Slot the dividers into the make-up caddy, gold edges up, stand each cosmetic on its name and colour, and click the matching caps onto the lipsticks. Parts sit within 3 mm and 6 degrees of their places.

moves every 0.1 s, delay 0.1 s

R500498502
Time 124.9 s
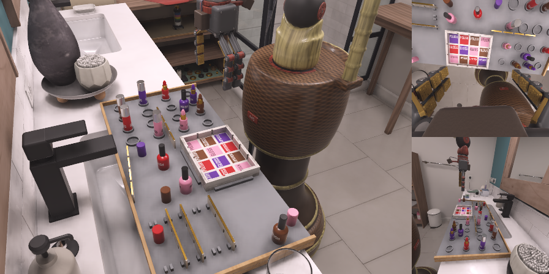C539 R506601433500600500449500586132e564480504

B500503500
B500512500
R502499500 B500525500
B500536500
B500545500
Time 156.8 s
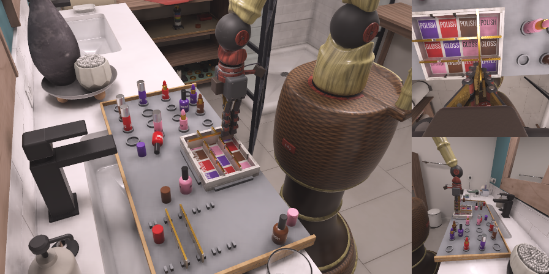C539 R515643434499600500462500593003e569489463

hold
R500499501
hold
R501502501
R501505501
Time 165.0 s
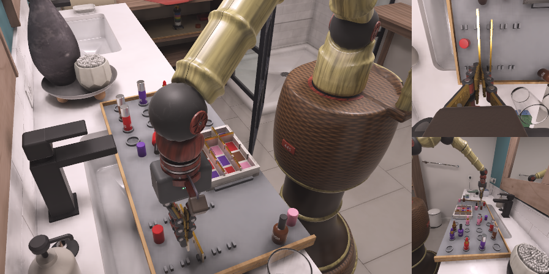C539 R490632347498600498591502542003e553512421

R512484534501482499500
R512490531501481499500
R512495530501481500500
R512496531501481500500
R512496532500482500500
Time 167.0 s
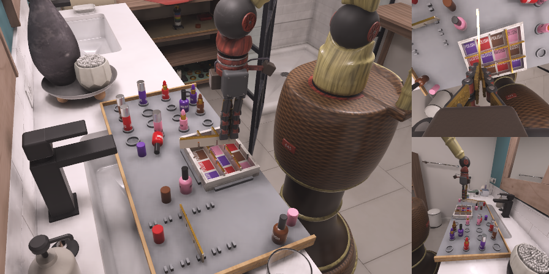C539 R514626411499600499478501598003e577486460

R512515532501487500500
R510519526501492500500
R506519516501496500500
R503514507
R501507503500500500500
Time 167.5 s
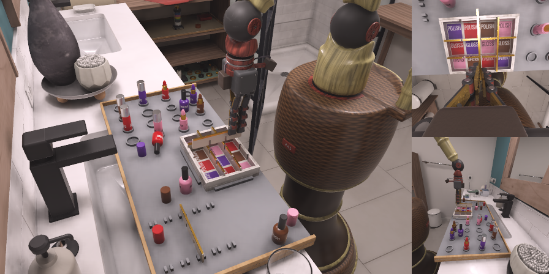C539 R519635424499600500462500592003e576487462

hold
hold
R501502501
R502507501
R501510501
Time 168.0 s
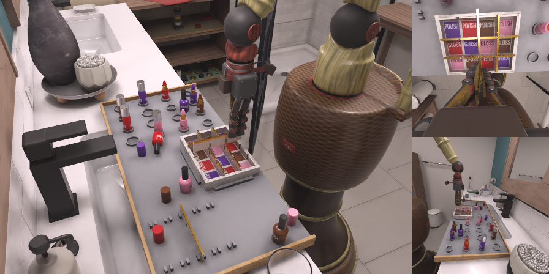C539 R519637424499600500462500593003e575488461

R500509501
R500508501
R501507502
R501504502
hold
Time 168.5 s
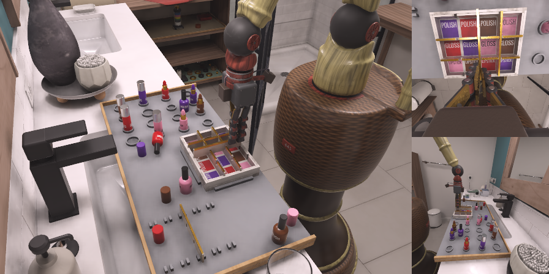C539 R519642424499600499462500593003e572490460

hold
R501502501
R501505501
R501506502
R501505502
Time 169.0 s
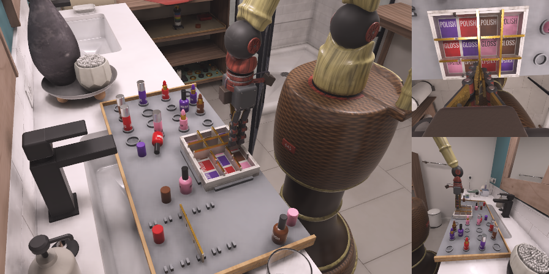C539 R519644424499600499462500593003e571491459

hold
R501500501
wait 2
R501499502500500500510
R501499502500500500504
hold
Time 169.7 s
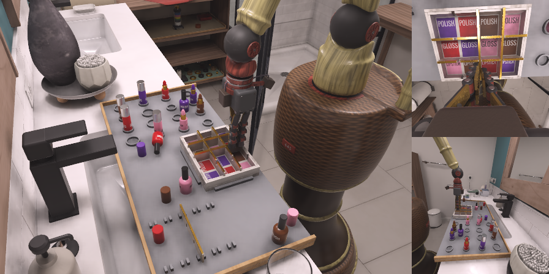C539 R519646424499600500462500593003e570491458

hold
hold
hold
hold
hold
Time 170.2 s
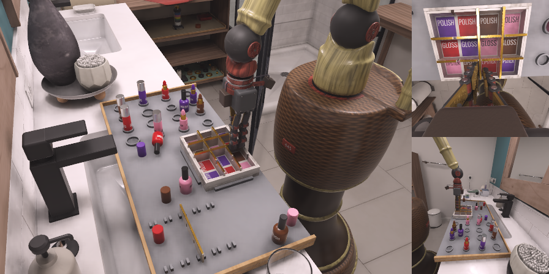C539 R520646424499600500462500593010e570491458

R500498501
hold
hold
R500486500
R499475497500501500504
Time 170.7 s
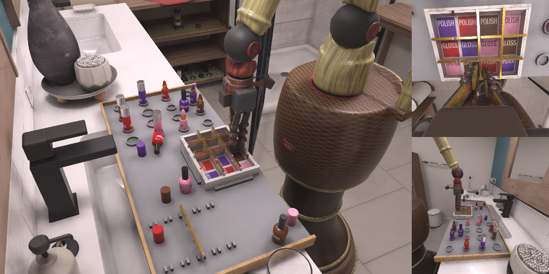C539 R519644424499600500462500593010e571490459

R495471485500506500500
R492477474500512500510
R490488468500516500500
R490497470499518500500
R491501472499519500500
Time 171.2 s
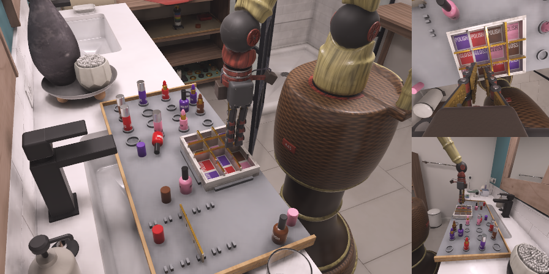C539 R516635411499600500483500599020e572490456

R492499473499519500500
R492499473499519500500
R492500472499519500500
R492501472499519500500
R492501472499519500500
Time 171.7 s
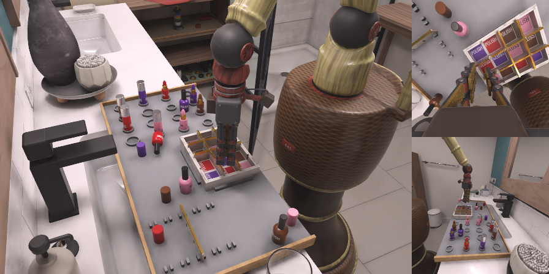C539 R511636395499600500518500598020e567494447

R492501473499519500500
R492500473499518500500
R492500472499518500500
R491500472499519501500
R492500472500519501500
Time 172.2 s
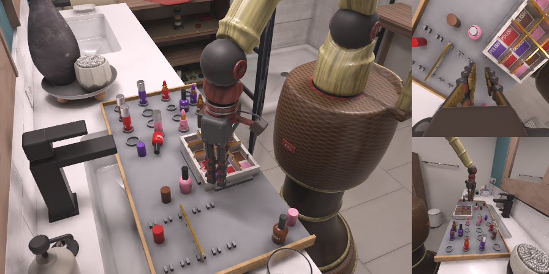C539 R506637380500600500550501587020e562499438

R492500473500519500500
R491500473499518500500
R491500473499518500500
R492500472499519500500
R492500472499519501500
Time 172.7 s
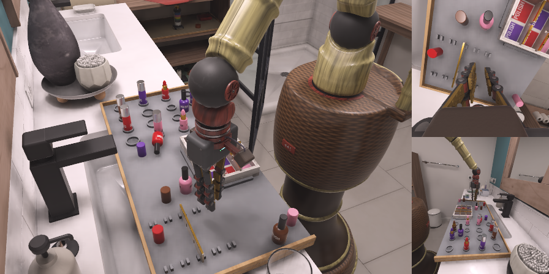C539 R502638365500600500576500565020e558506428

R492500472499518501500
R492500472499518500500
R491501471499515500500
R491503471499511500500
R494507479499506500500
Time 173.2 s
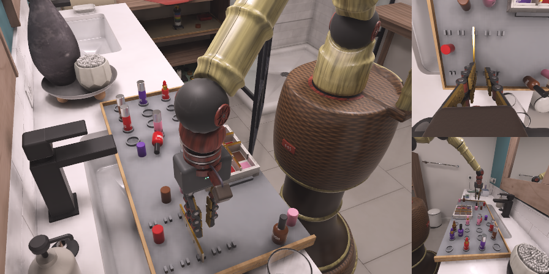C539 R497640349500600500592500540020e554515419

R497508489
R499504497
R500500501499500501500
R501498502
hold
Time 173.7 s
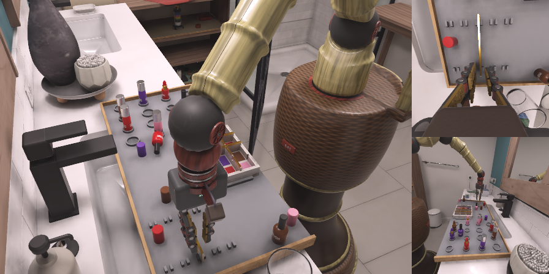C539 R496642346499600499592501538020e553517417

R500499501500500500500
R500506501
R500512501
R501513501
R501509501
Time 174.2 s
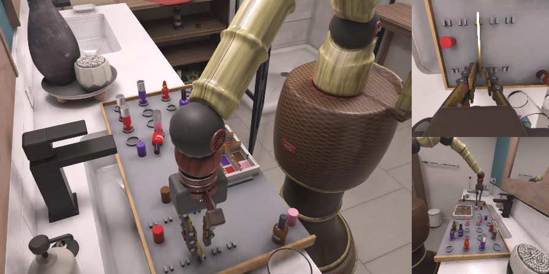C539 R496647345500600499592501538020e552520415

R501504502
hold
hold
R501499502500500500480
hold
hold
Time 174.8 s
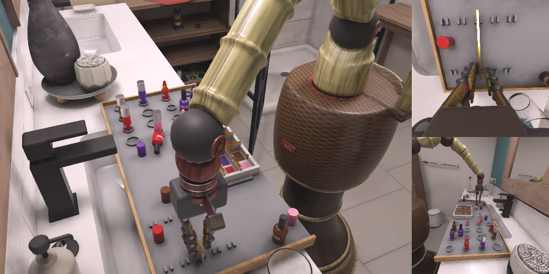C539 R496648345500600499592501538020e551520415

R500497501
hold
hold
hold
hold
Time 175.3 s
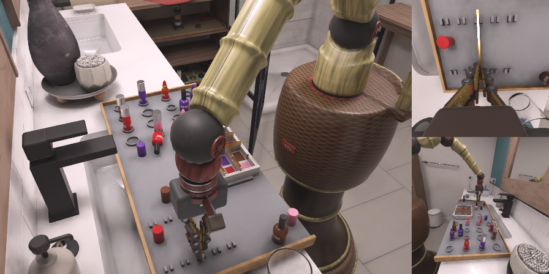C539 R496648345500600499592501538004e551520415

hold
hold
hold
hold
R501485502
R501470504
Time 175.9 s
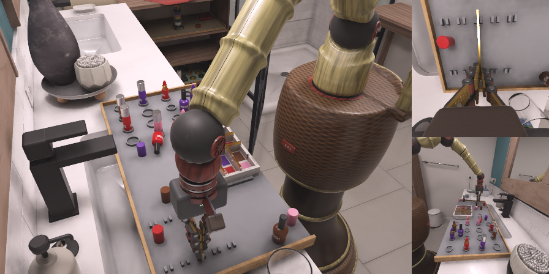C539 R496648345500600500592501538003e552520415

R504456512500497500500
R508454521500493500500
R511462526500488500500
R511475528501483500500
R511487527501481499500
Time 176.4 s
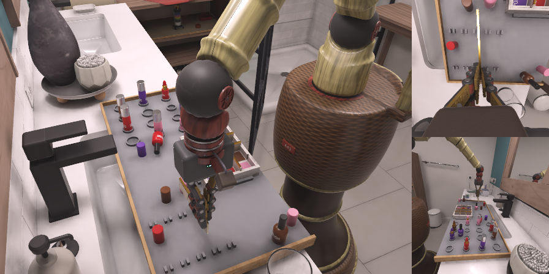C539 R500629354499600499587502550003e559506426

R510491526501480499500
R511494527501480500500
R511494528500480500500
R511495528500480500500
R511497529501481500500
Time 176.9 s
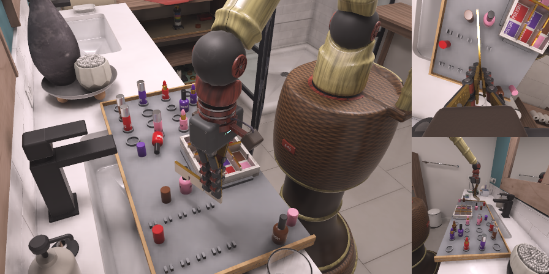C539 R505626367499600499563502577003e565498436

R511498528501481500500
R511497527500480500500
R511497528500480500500
R511498528501481500500
R511498528501481500500
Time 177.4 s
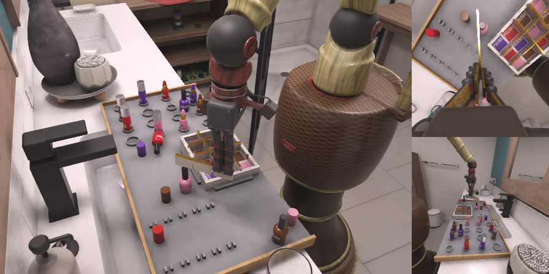C539 R511625382499600499532502595003e570493445

R511498528501480500500
R511498528501480499500
R512498528501480499500
R511499528500481500500
R511501528500481500500
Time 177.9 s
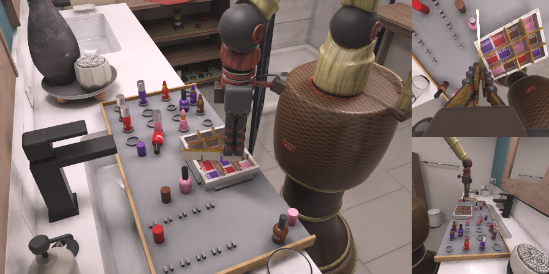C539 R517625396500600499496501600003e576488453

R511503528500480500500
R511506528501481500500
R511513528501485500500
R511519526500489500500
R508520518500494500500
